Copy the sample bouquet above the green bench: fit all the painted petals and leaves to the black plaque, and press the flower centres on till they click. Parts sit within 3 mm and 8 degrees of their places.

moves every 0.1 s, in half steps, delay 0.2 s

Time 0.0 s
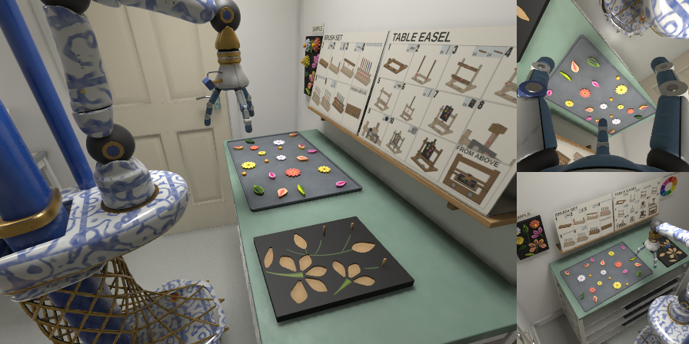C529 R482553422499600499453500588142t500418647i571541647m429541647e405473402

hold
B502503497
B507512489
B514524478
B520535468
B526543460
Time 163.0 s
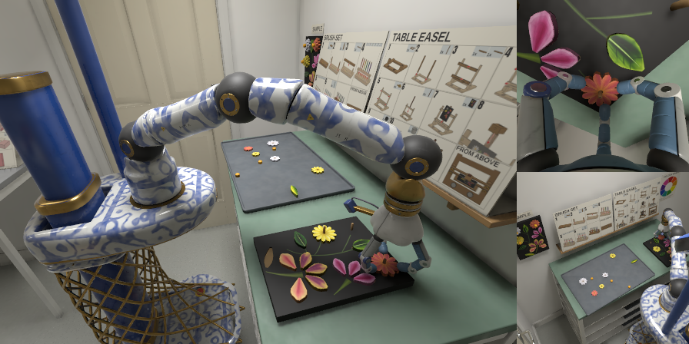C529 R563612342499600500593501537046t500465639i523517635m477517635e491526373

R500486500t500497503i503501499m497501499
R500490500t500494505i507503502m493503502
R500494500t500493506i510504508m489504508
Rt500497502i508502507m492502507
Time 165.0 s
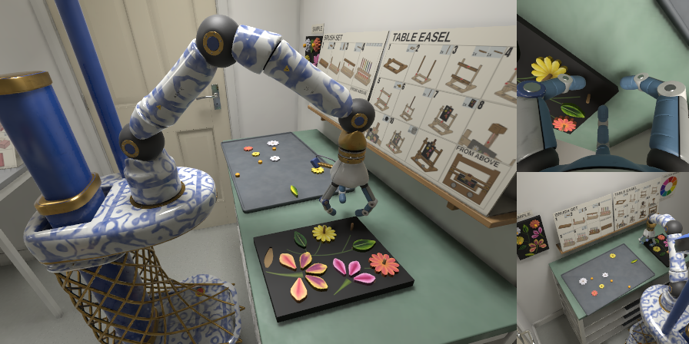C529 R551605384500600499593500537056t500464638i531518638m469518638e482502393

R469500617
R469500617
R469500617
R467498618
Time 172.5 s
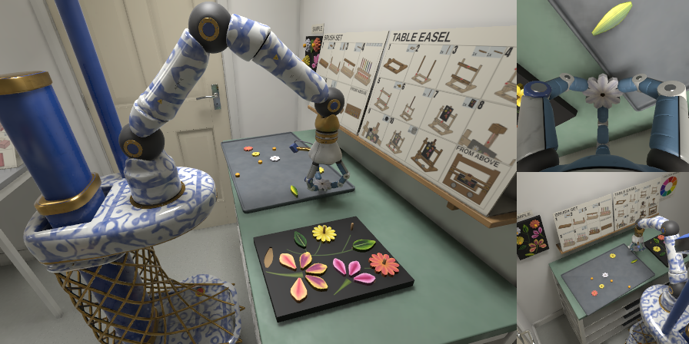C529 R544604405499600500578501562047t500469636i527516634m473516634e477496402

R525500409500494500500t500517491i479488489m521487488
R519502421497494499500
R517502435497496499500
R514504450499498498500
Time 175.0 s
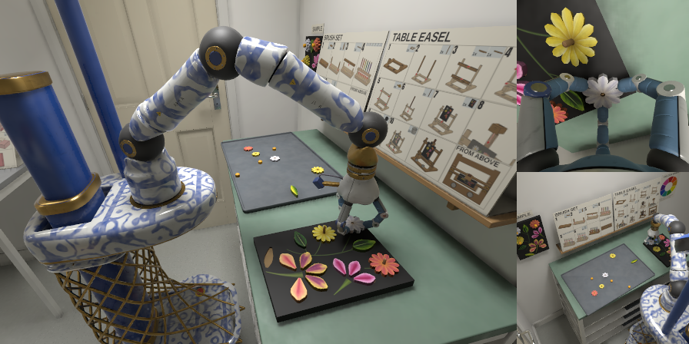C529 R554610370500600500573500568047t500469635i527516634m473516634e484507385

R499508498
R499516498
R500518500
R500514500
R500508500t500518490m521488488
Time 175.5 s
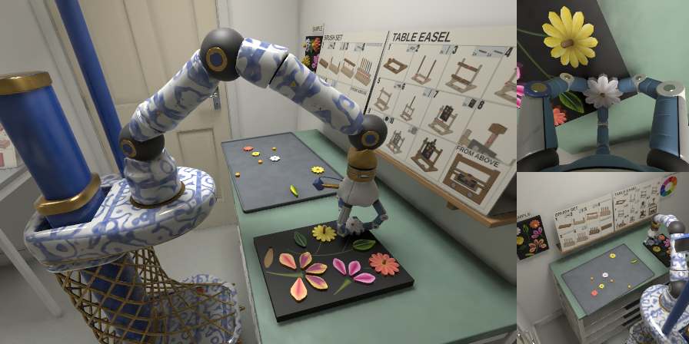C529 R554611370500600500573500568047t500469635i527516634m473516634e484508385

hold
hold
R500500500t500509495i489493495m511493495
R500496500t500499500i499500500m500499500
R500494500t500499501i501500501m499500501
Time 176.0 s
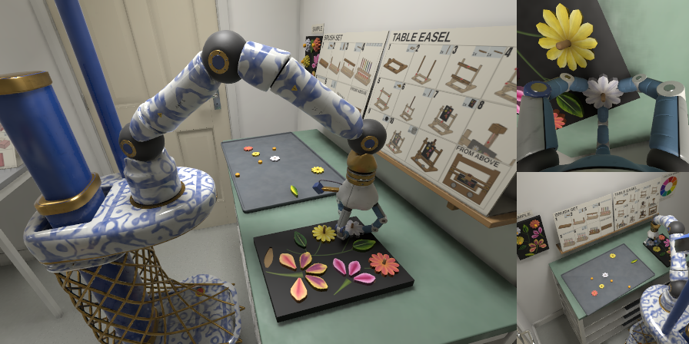C529 R554613370500600500573500568047t500469635i527516634m473516634e485509385

R498490501t500499502i501501503m499501503
R500488500t500498503i502501503m499501503
R500490500t500497504i502501504m498501504
R500494500t500497502i503501502m497502502
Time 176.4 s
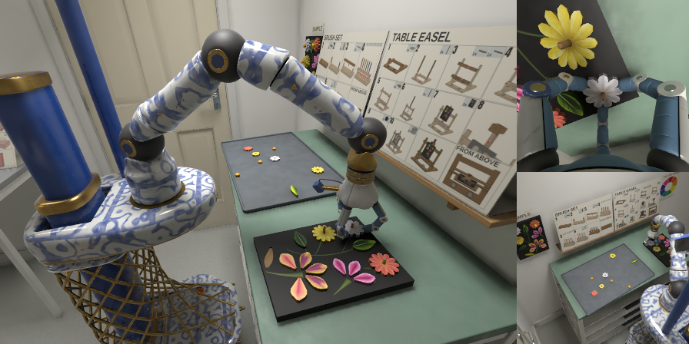C529 R554612370500600500573500568050t500467636i528517636m471517636e485508385

R500496500i502501501
Rt500498499i502501500m498501500
hold
Rt500499500
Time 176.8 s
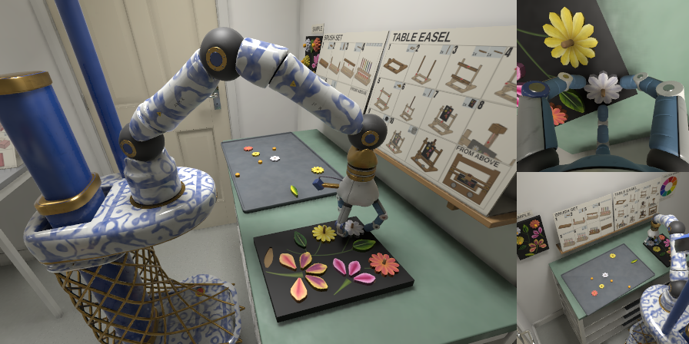C529 R554610370500600500573500568056t500464640i531518639m469518639e484507385

Rt500499501
R499498503t500501499i498499497m502499497
R499488509t500503498i499499500m501499500
R499480522500502500500t500505498i496497499m504497499
R499482545501506502500t500502498i500500499m500500499
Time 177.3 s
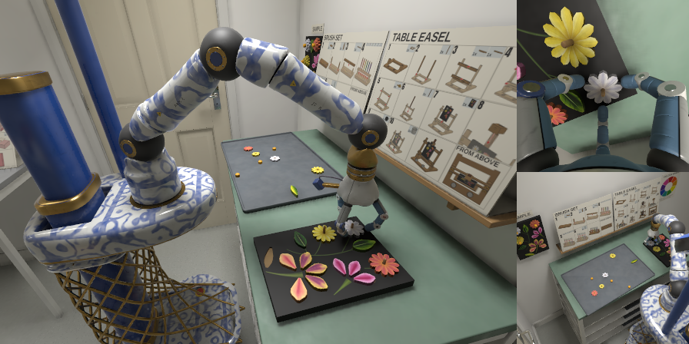C529 R554610370500600500573500568058t500463639i532518638m468518638e484507385

R498488566501508502500t500501500i497499498m503498498
R497494588500512500500t500501500i496498498m504498498
R497496605500514500500t500498500i500500499m500500499
R497498613500516500500t500500499i500500499m500500499
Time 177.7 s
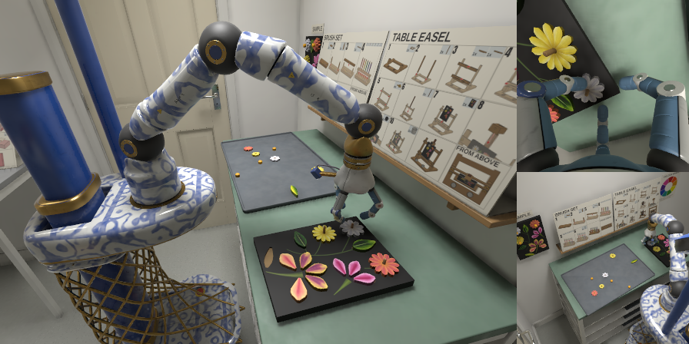C529 R554607379499600500576501566052t500466637i529517637m471517637e483504390

R497500620500516500500t500499499i503501500m498502500
R494500623501516502500t500500499i502501500m498501500
R497500624503516501500
R497500620502516499500
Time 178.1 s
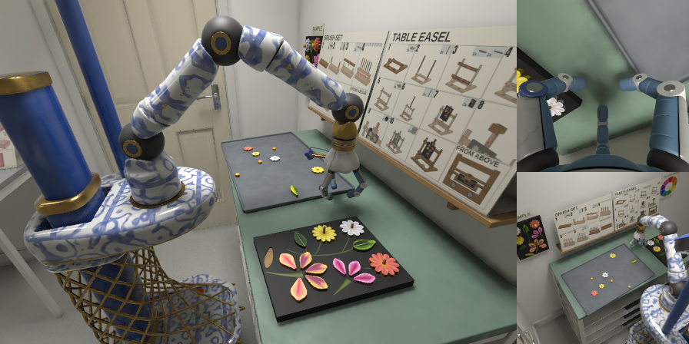C529 R553607404500600499583501556050t500466636i528516636m472516636e483502403

R495500614500516500500
R496500603500514500500
R498500592502512499500
R498500579502510499500
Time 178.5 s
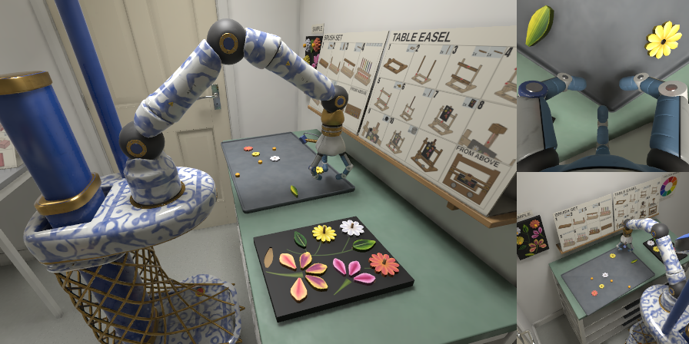C529 R552607430499600499589501545053t500466636i530517636m470517636e483503416

R497502569502508499500
R497506552500506500500
R498508537500506500500
R501508521
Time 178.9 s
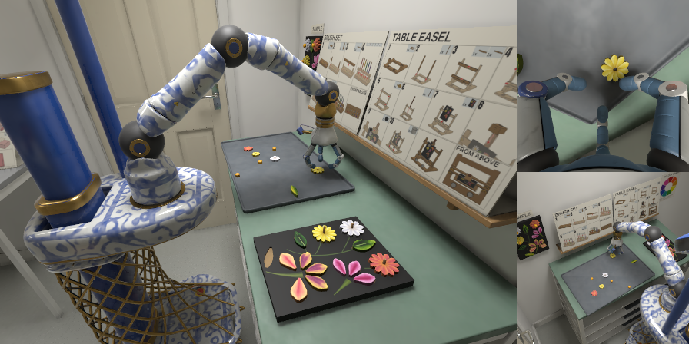C529 R552607448500600500593500538053t500466636i530517636m470517636e483506425

R501508510
R499506503
R498504501
R500502500
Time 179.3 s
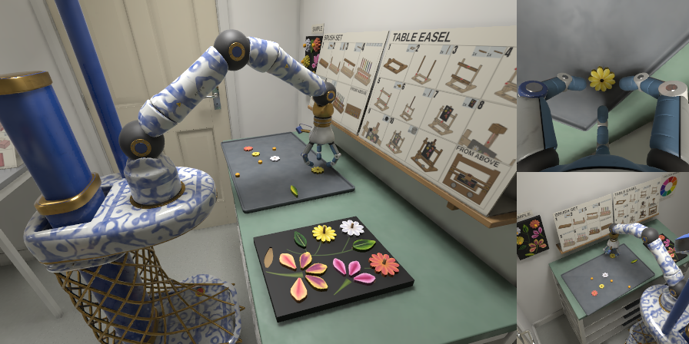C529 R552609453500600499594501535053t500466636i530517636m470517636e484508428

hold
hold
hold
R498504501500494500500
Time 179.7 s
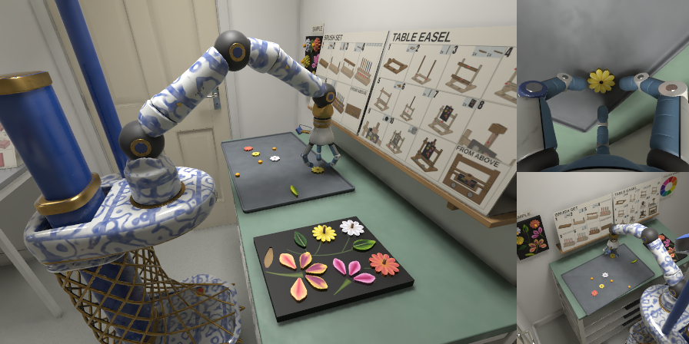C529 R552609454500600499594501535053t500466636i530517636m470517636e484508428

R498510501500490500500
R498520501500492500500
R498530501500494500500
R500530500
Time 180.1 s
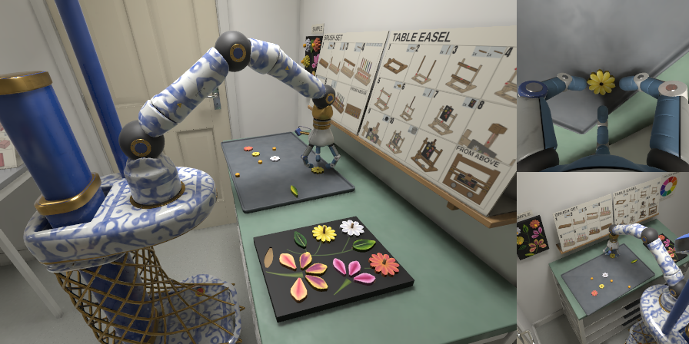C529 R551612454500600500592501540053t500466636i530517636m470517636e485509428

R501524497
R499512498
hold
R500504500
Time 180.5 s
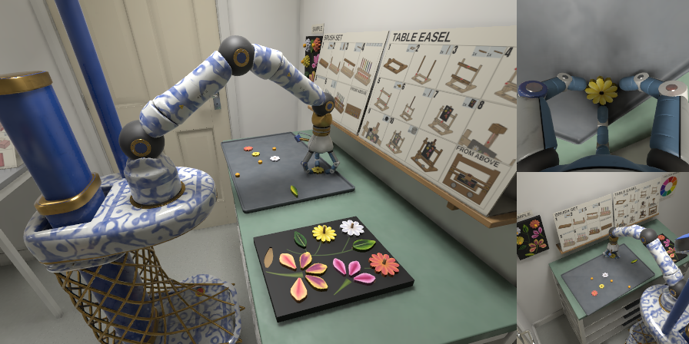C529 R551617454500600500591501541053t500466635i530517635m470517635e486511428

hold
Rt500502498i498499497m502499497
Rt500505497i496498497m504498497
Ri496497498m504498498
Ri496498499m504498499
Ri495497500m504497500
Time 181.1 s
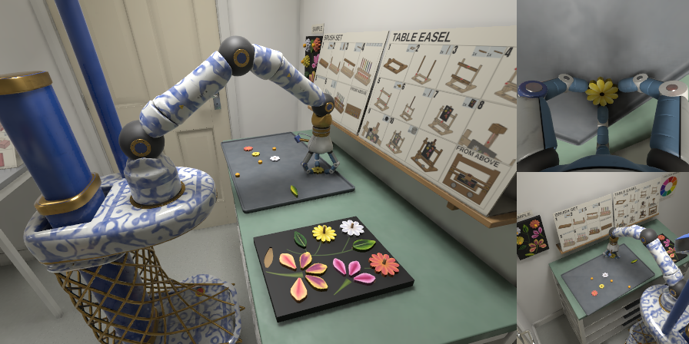C529 R551617454499600499591501541046t500469633i527516633m473516633e486511428

Rt500499501i497498498m503498498
Rt500504499i491495495m509495495
Rt500510496i485492491m515492491
Rt500511495i485492491m516492491
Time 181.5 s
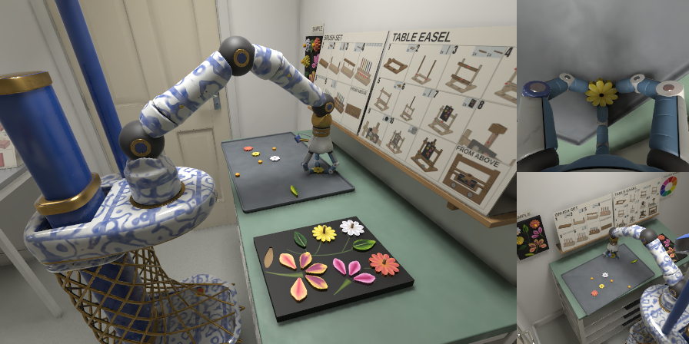C529 R551617454500600500591501541043t500469633i525514633m475514632e486511428

Ri485493492m515493492
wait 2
R500484500
R499466496
R497448486
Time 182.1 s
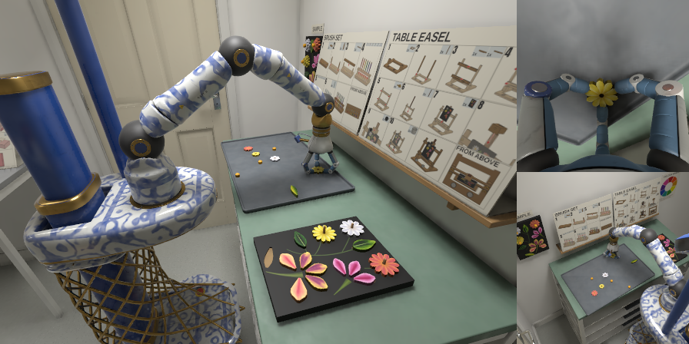C529 R551617454500600499591501541041t500471633i525513632m475513631e486511428

R494442470500502500500
R488448441500504500500
R483462410501506502500
R481480392501508502500
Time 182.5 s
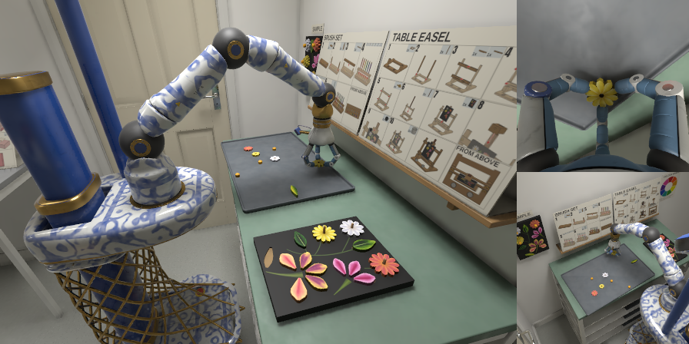C529 R550606449500600500591500541041t500471633i525513632m475513631e481503424

R480494382498508501500
R478500378498508501500
R478500378499508503500
R478500378499508503500
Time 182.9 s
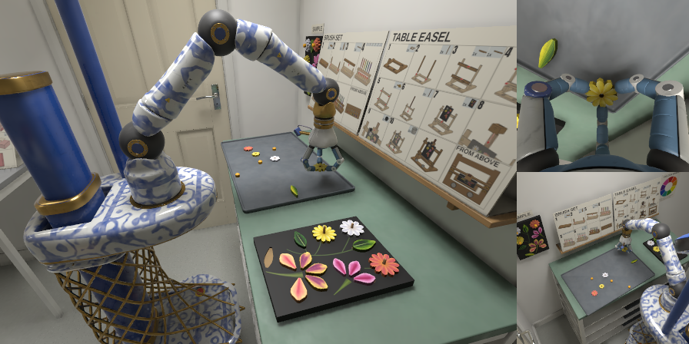C529 R547602428500600500593500536041t500471633i525513632m475513631e477497415

R479500380500508500500
R480500382500508500500
R482498388498508501500
R483500398498508501500
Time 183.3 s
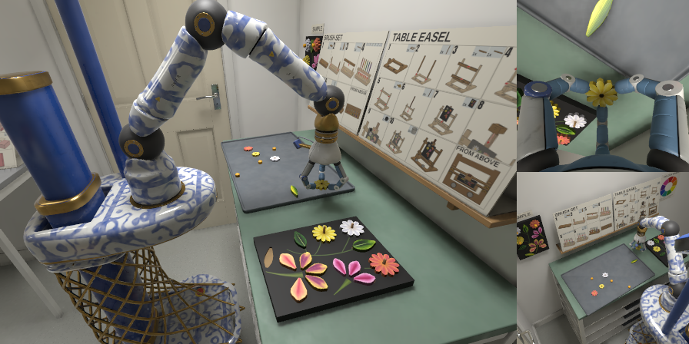C529 R541602398500600500596500530041t500471633i525513632m475513631e473493401

R483500409498506501500
R486502422498504501500
R488504436500504500500t500511495i486493493m514493493
R491506450500504500500
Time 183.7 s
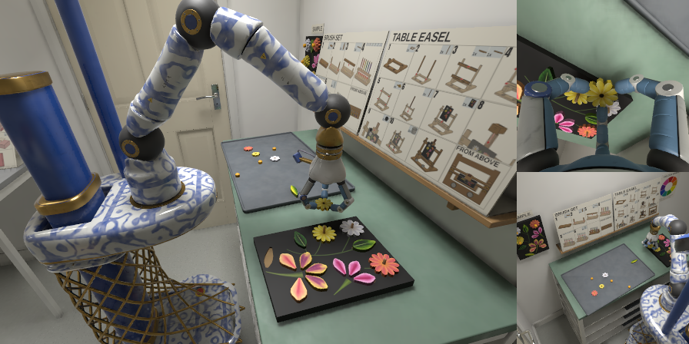C529 R538602377500600500597500525041t500471633i525513632m475513631e472493393

R493506462
R496508478498502501500
R499508490
R501506497
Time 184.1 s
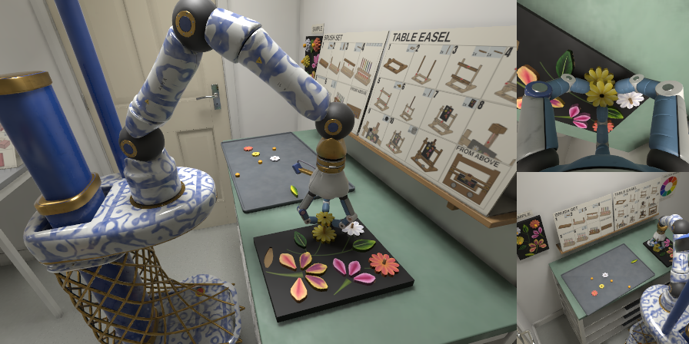C529 R536603367499600500597500523040t500471633i525513632m475513632e472494389

R500504500
R500502500
hold
R500500500
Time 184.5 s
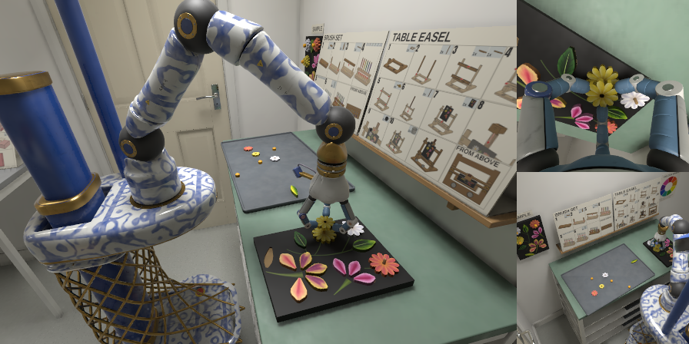C529 R536605366499600499598501522040t500471633i525513632m475513632e473495389

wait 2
R500506500
R498512501
R498512501
R500508500t500511493
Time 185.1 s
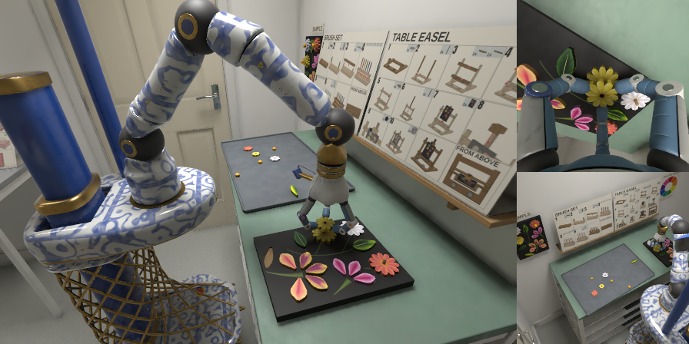C529 R536606366499600499598501522040t500471633i525513632m475513632e473495389

R500506500
R500506500
R500504500
R500504500
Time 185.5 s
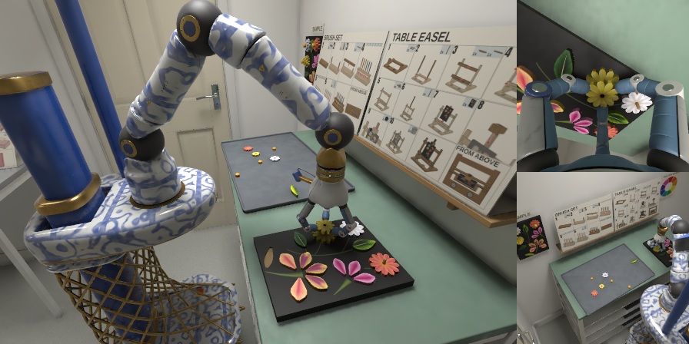C529 R536608366499600499597501522040t500472632i525513632m475514632e474496389

hold
hold
hold
R500506500
R500514500
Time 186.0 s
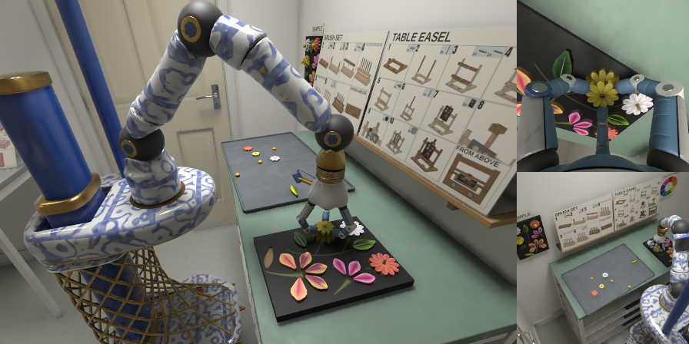C529 R536608366499600499597501522040t500472632i525513632m475514632e475496389

R500518500
R500514500
R500508500501500497500
hold
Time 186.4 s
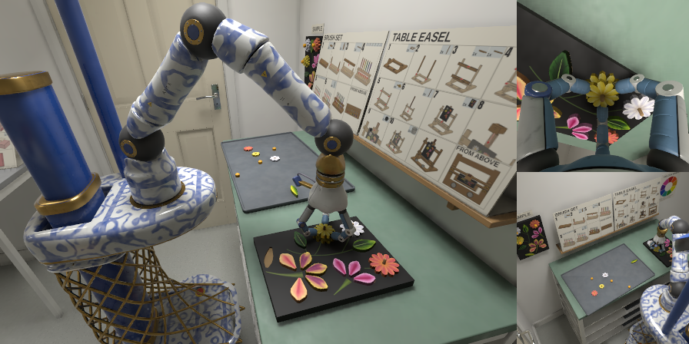C529 R536612366499600499597501522040t500472632i525513632m475514632e476497388

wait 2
Rt500505498i492496497m508496497
R500500500t500501500i499500500m501500500
Rt500499500i501500500m499500500
R500500500t500498500i501501500m499501500
Rt500497500i502501500m498501500
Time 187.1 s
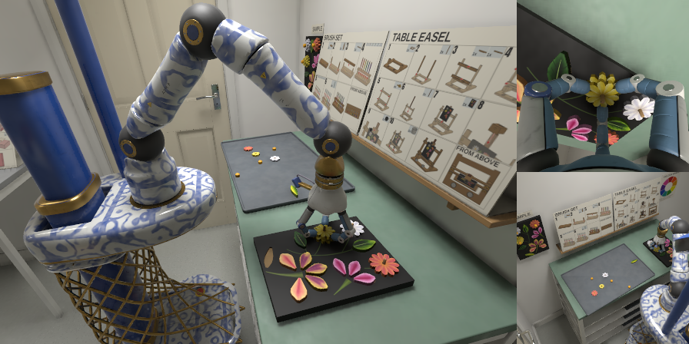C529 R536612366500600500598500522042t500472632i525514632m474514632e476497388

Rt500497500i502501501m498501501
Rt500496503i504503505m496503505
Ri505504505m495504505
Ri505504505m495504505
Ri506505504m494504504
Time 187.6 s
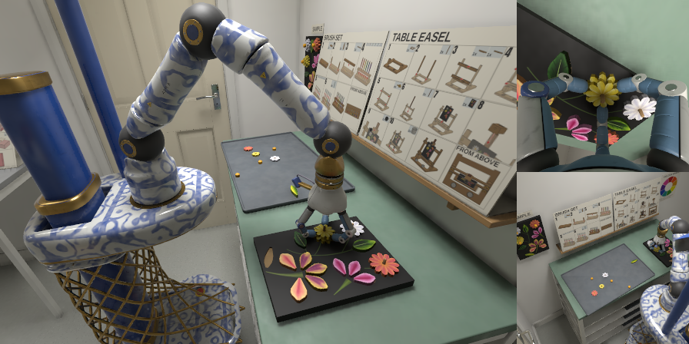C529 R536612366500600500598500522047t500468633i527515633m473515633e476497388

Rm494504504
R502504499t500499500i506505504m494505504
R502502499m499501500
R501500502i506505504m503498498
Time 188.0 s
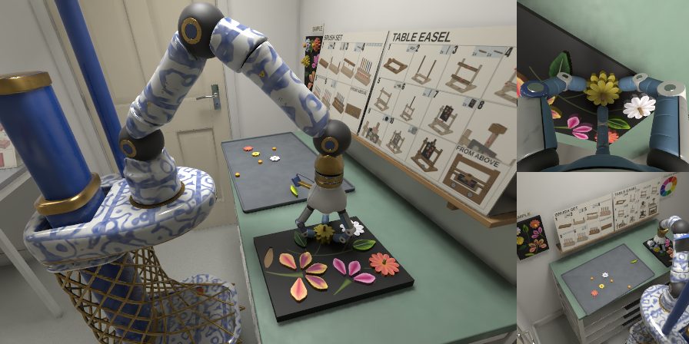C529 R536611366501600500598499522053t500466635i529516635m469518637e475497388

R501500502t500499501i506505503
Ri504503501m502498498
R500498500t500500501i498498498
Ri496497497
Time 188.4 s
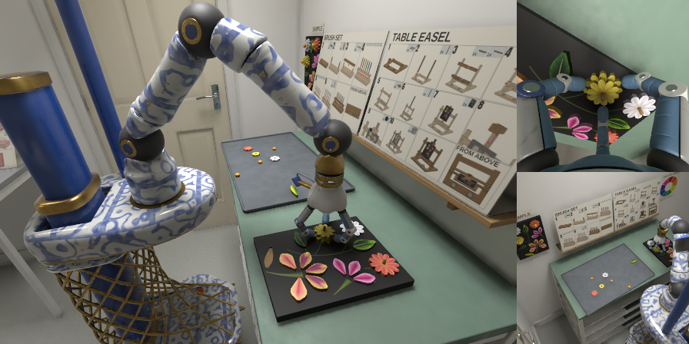C529 R536611366500600500597500522057t500465635i534520639m469518637e475497388

hold
hold
R500484500t500504496i495497496m504498496
R499470504m504498497
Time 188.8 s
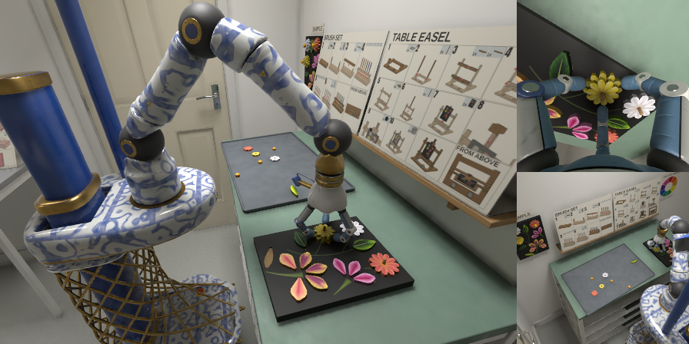C529 R536611366500600500597500522054t500465636i531518636m470517636e475497388

R492468524500498500500i496497498m504498498
R483474548i497498499m503499499
R475484574501498502500t500501500m502499500
R469494593501496502500t500502501
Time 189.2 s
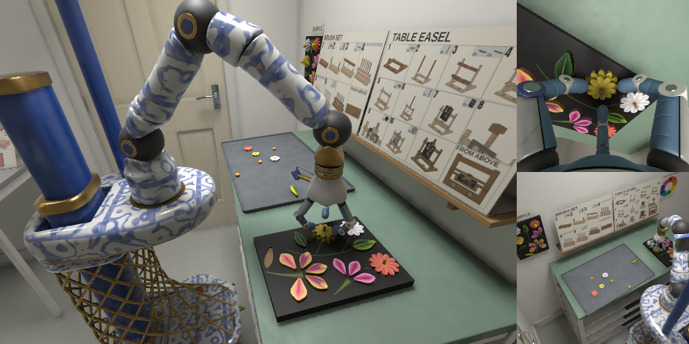C529 R535606368500600500597500523046t500469632i527515633m473515633e472494390

R466498603t500500501i498499499m502499499
R464498608500496500500t500504498i492496496m508495496
R463500613t500502499i500500501m500499500
R463500613501496502500t500501500i502501501m498501501
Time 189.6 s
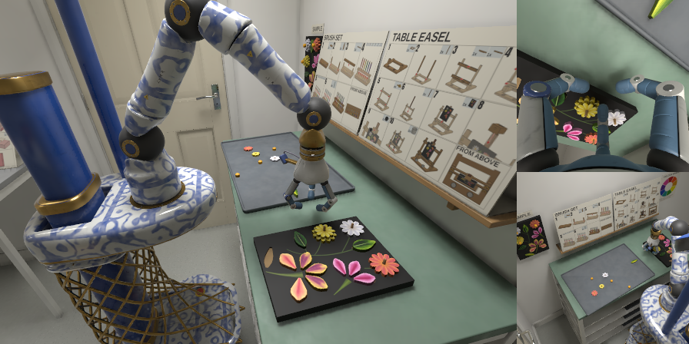C529 R529604387500600500597500525042t500470633i524514632m476514633e467488398

R461500613501496502500i504502502
R461500613501496502500
R463500613503496501500
R463500611503496501500
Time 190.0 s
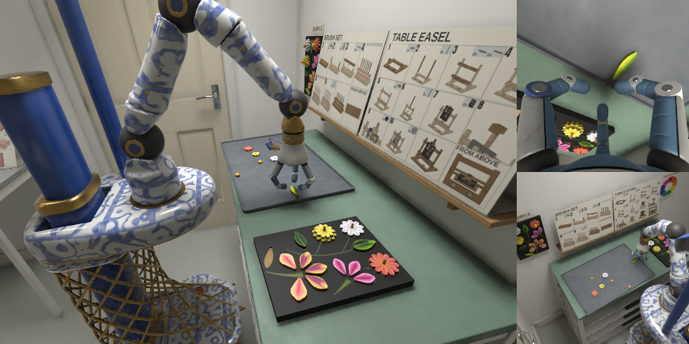C529 R520604412500600499596500528039t500472632i524514632m476513632e461484408

R463500611501496502500
R463500613501496502500
R463500613502496499500
R463500611502496499500
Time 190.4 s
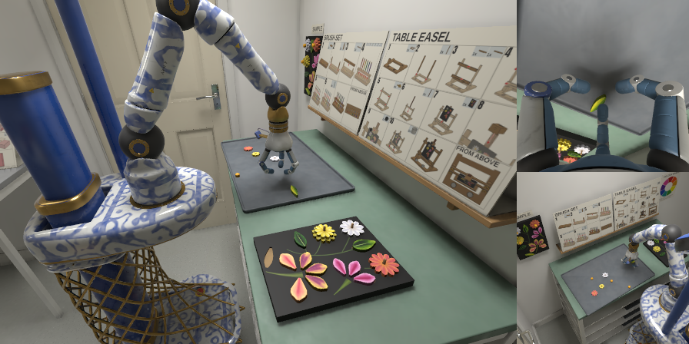C529 R512604437500600499595500530040t500472633i524514633m476514632e457483417

R461498613503496501500
R463500613503496501500
R466500607502496499500
R466500601500496500500
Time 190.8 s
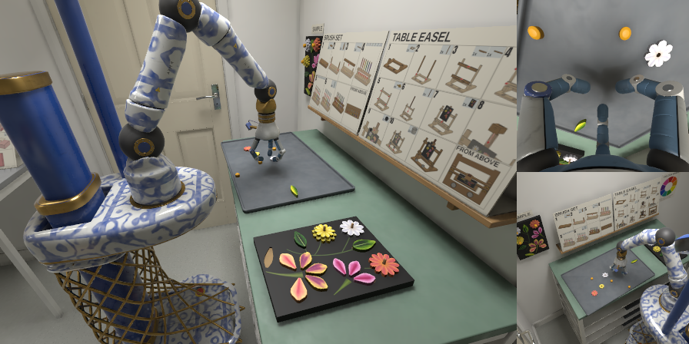C529 R504604462500600499594500533040t500472633i524514633m476514632e456484427

R470500589500496500500
R472504578503496501500
R478510565
R482516553
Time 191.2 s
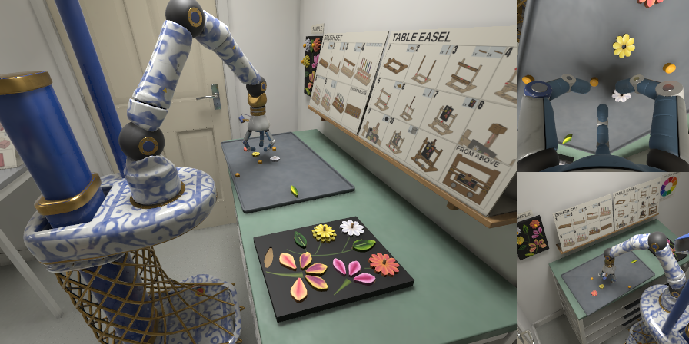C529 R497604484500600498593500536040t500472633i524514633m476514632e455488437

R487520536
R493522522
R497518510
R499512503500498500500
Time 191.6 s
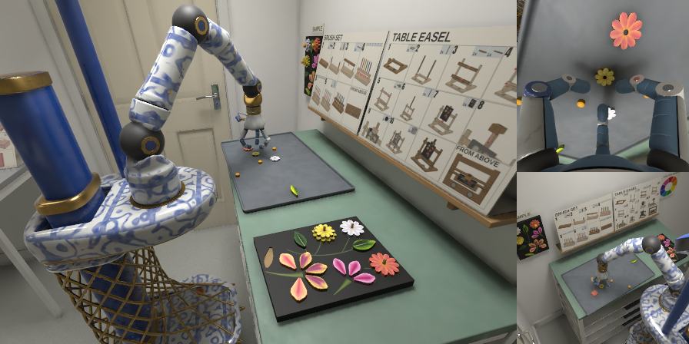C529 R492607496500600499593501537040t500472633i524514633m476514632e456492444

R500506500
R502504499
hold
hold
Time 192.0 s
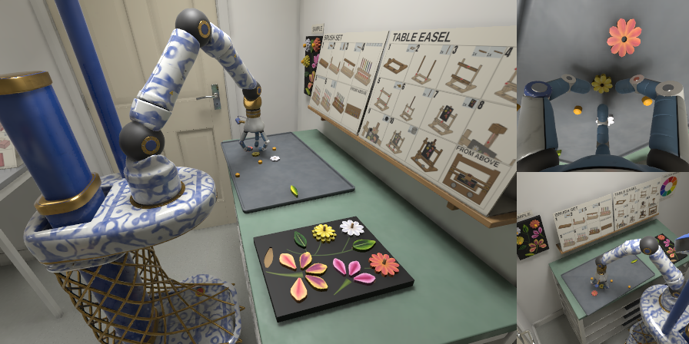C529 R492610497500600499593501537040t500472633i524514633m476514632e457494446

hold
R499508498500502500500
R501516497
R501524497
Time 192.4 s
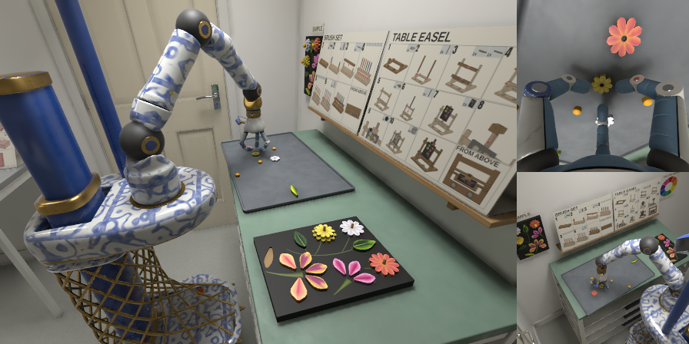C529 R492611497500600499593501537040t500472633i524514633m476514632e457494446

R500526500
R500524500
R500518500
R500510500
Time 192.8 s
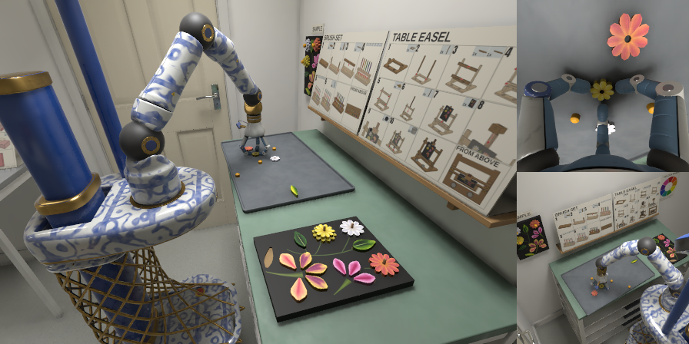C529 R492616497499600499593501537040t500472633i524514633m476514632e459496448

hold
hold
Rt500506501i496498501m504498501
hold
R499504498500502500500
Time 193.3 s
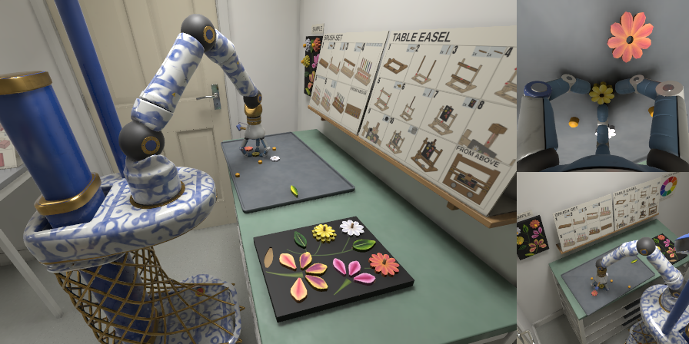C529 R492617497500600500593501537038t500473632i524514632m477513632e459497449

Rt500503500i496498500m504498500
R502504499500500500500t500500499i497498499m503498499
Rt500505497i491495495m509494495
Rt500509494i486492491m514492491
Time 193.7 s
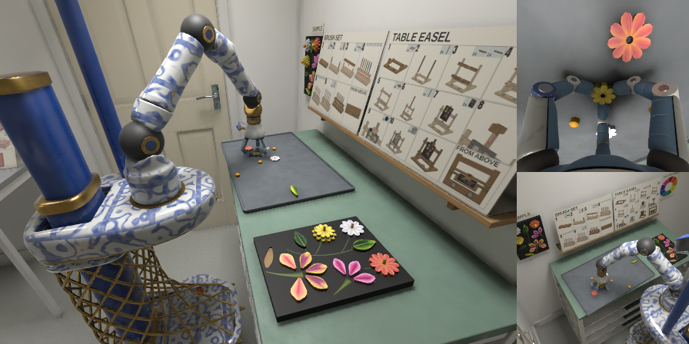C529 R492617497500600500593500536031t500477633i521512633m480512632e459497449

Rt500510494i486492491m514492491
hold
hold
R499488498
R501470496
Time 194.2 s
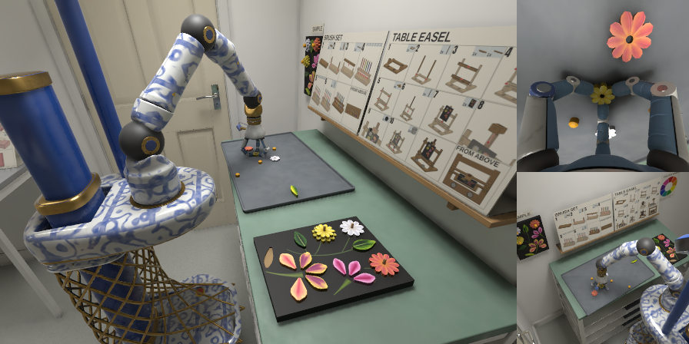C529 R492618497500600500593500536029t500477632i519511632m481511631e459497449

R504450488
R508440474500498500500
R516446448500496500500
R525458421500496500500
